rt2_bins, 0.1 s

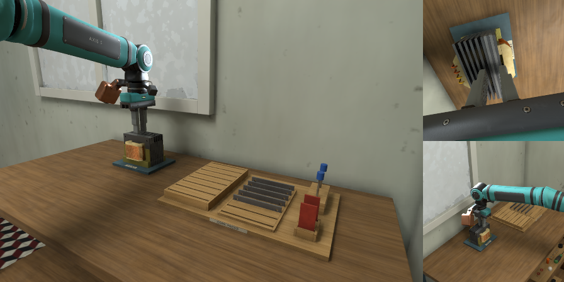R 781 -181 135, 0 0 -100, -92 40 0, 20. Camera -12 -509 324, 96 10 -27, 11 -99 1

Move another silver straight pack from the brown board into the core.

0 117 113 128 128 128 128 209
